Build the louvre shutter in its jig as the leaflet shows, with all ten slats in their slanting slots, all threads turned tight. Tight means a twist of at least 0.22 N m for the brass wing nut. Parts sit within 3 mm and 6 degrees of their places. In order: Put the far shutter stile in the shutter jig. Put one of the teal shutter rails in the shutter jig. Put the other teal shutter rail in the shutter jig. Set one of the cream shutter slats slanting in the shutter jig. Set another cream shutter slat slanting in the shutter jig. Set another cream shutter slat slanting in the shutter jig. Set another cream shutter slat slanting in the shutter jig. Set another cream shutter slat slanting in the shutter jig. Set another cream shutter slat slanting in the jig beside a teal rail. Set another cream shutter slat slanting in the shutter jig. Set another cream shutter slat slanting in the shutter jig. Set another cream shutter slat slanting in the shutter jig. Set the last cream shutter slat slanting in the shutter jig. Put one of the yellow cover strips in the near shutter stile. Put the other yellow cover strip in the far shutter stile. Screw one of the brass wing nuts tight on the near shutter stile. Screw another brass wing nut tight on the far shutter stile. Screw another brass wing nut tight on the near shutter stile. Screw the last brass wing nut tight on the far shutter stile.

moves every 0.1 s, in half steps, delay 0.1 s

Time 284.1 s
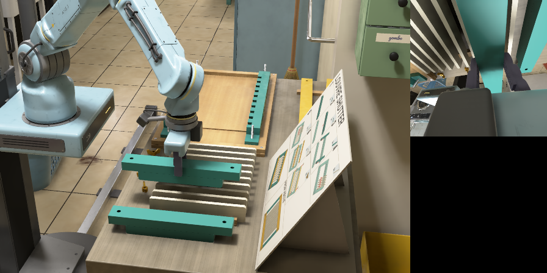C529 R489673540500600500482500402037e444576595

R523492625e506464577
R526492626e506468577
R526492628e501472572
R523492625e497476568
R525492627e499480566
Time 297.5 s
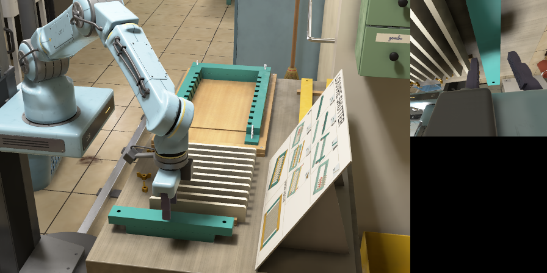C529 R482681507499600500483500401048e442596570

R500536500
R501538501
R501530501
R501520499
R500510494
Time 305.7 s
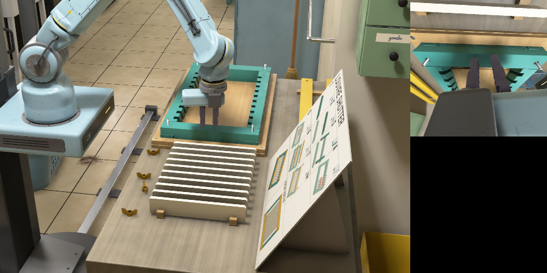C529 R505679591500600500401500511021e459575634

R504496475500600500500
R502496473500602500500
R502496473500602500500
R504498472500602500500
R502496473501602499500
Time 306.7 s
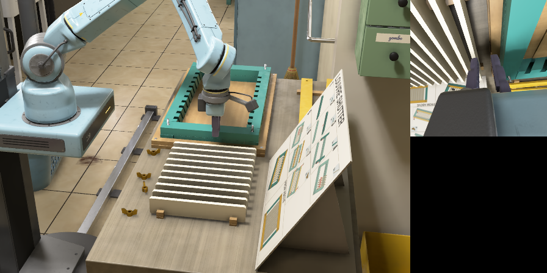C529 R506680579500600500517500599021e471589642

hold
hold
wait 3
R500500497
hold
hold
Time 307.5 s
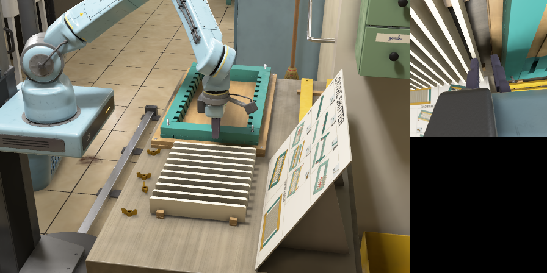C529 R506680578500600500517500599021e471589642

hold
R496504481499500501500
R494510467
R495520474
R499528493
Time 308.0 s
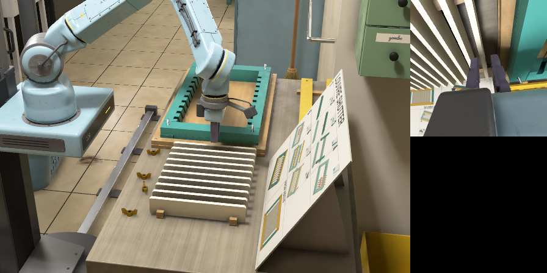C529 R505682574500600499517501599021e473591638

R500530500
R500524500
R500516503
R501510507
hold
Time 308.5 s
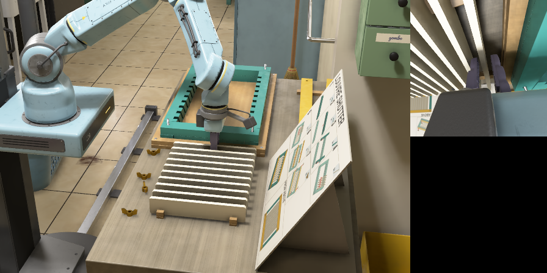C529 R505688574499600499517501599021e475594638

hold
R500500500500500500480
hold
hold
hold
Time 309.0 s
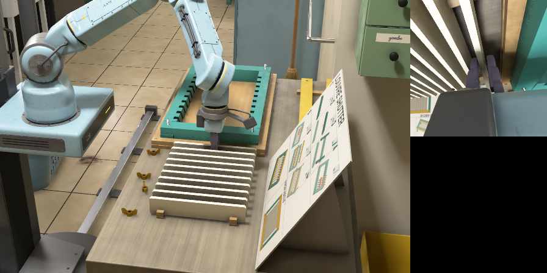C529 R506688575499600499517501599008e475594638

hold
hold
hold
hold
R499480499
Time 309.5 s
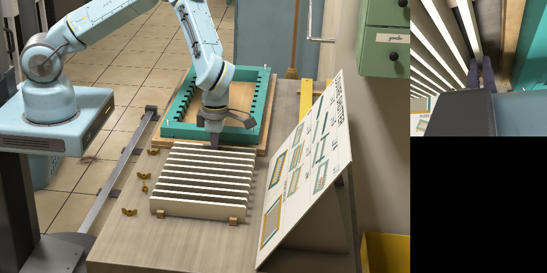C529 R506688575499600500517501599007e475594638

R500458500
R498436507503500500500
R502426523507500499500
R503434557521500497500
R504452589536500494500
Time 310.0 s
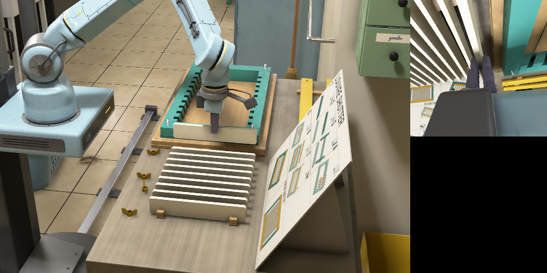C529 R506672581501600507517493598007e467584640

R504470608541500495500e470466506
R506482612544500495500
R506488612546500493500
R506488609544500492500
R506492612541500492500
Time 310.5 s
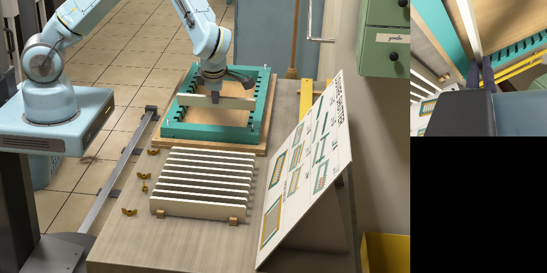C529 R507666611508589545515455588007e460576641

R507504608538500494500
R508526594527500497500
R508544577514500498500
R508546555507500499500
R506538536
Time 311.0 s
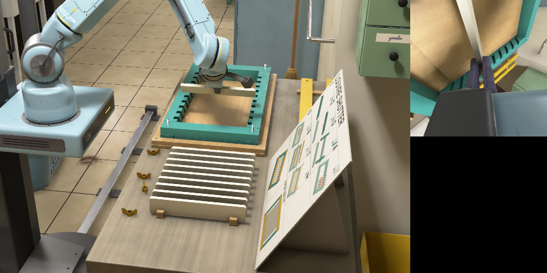C529 R509672633510578562513437577007e461577644

R502520517
R500506506
hold
hold
hold
hold
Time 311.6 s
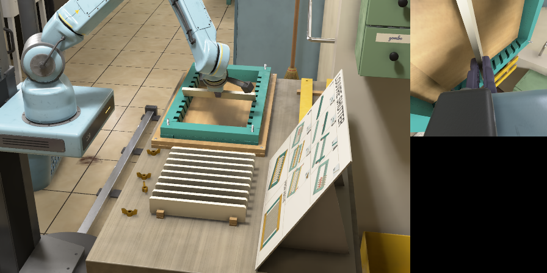C529 R510676636510577562514437576007e463580647

hold
R501504504
R504510510
R504514513
R502516514
R502520517
R503526521
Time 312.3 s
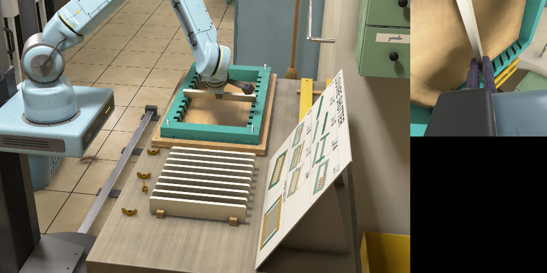C529 R511680639510577562514437576007e465582649

R503528521
R503526521
R504522519
R504518513
R501508507
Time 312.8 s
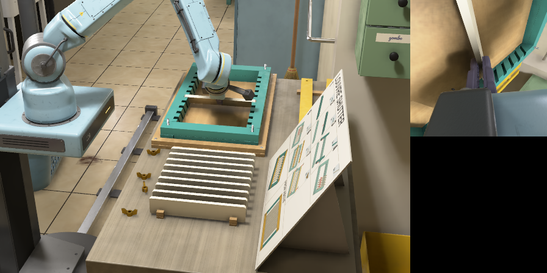C529 R512686644510577562514437576007e468586652

hold
hold
hold
R500500500500500500510
R500500500500500500509
hold
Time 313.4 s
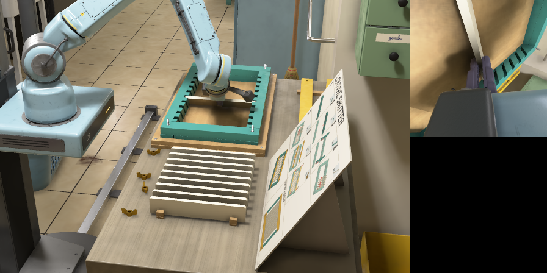C529 R512687645511577562513437576010e468586652

hold
R499492490
R497474473
R493468454496500501504
R492478445489500502500
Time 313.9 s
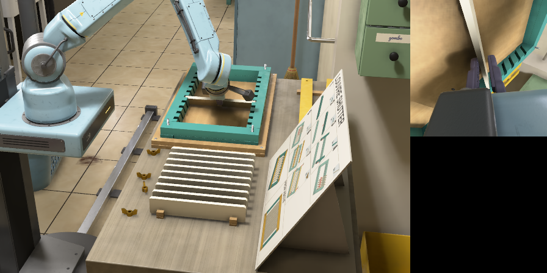C529 R511683641511578562513437576016e466583649

R493488425481500504500
R493490395472500505500
R491490375464500506500e506504489
R490490368460500507500
R490490362459500508500
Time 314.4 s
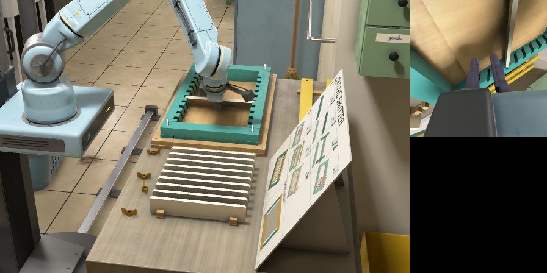C529 R509680614507591541516458589020e467583645

R490490359459500508500
R490488362460500507500
R488488367462500506500
R490498392467500506500
R494516432479500503500
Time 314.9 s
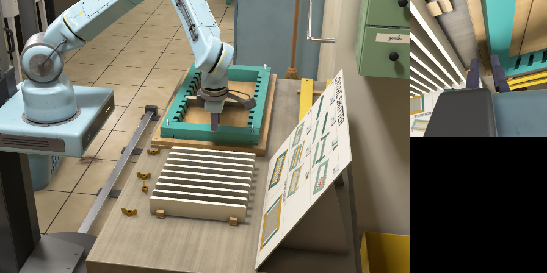C529 R505676577501600507517493598020e472589639

R498520469490500501500
R500512489494500500500
hold
hold
hold
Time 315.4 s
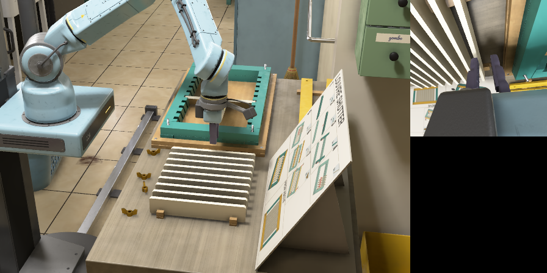C529 R505679571500600499518501598020e473591638

hold
R498504486
R495512474
R497522479
R500528494
R500528500
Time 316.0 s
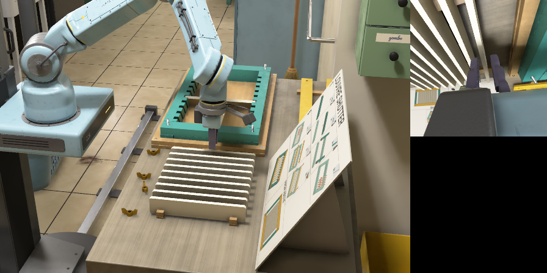C529 R504683567499600499517501598020e475594635

R499524501
R500518503
R503510506
hold
R500500503
